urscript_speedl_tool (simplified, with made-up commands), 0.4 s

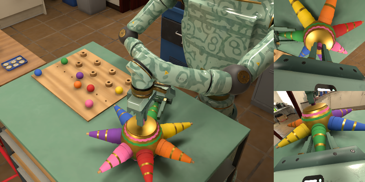R 44 776 763, -32 26 -91, -94 -1 33, 46. L 6 687 650, -1 100 0, -46 -1 -89, 16. Base. Camera 1700, -1 65 76, 100 2 0

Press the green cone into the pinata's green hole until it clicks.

right: speedl(in_tool([0.001, 0.000, -0.016, 0.00, -0.01, -0.02]), a=5)
right: rq_move(122)
left: speedl(in_tool([0.001, 0.000, -0.011, 0.00, 0.00, 0.00]), a=5)
left: rq_move(255)
set_base([0.000, 0.000, -0.002])
